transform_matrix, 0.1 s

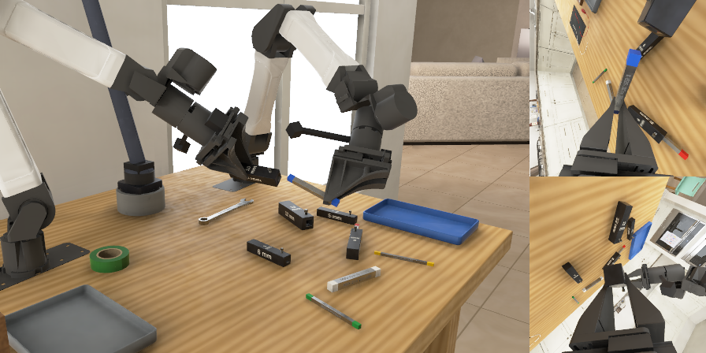R 261 18 126, 64 51 -57, -9 79 60, 23. L 418 45 99, 20 -73 -65, -34 57 -75, 9. Camera 780 -692 380, -53 80 -29, 83 56 2
right matrix: -0.761 -0.094 0.641 0.261 0.334 0.791 0.512 0.018 -0.556 0.604 -0.571 0.126; gripper: 0.023
left matrix: -0.920 -0.337 0.199 0.418 -0.368 0.571 -0.734 0.045 0.134 -0.749 -0.649 0.099; gripper: 0.009

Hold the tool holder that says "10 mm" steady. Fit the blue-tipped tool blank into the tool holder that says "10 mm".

right matrix: -0.761 -0.094 0.642 0.260 0.334 0.791 0.512 0.019 -0.556 0.604 -0.570 0.126; gripper: 0.013
left matrix: -0.918 -0.342 0.201 0.415 -0.372 0.565 -0.736 0.045 0.138 -0.751 -0.646 0.100; gripper: 0.000
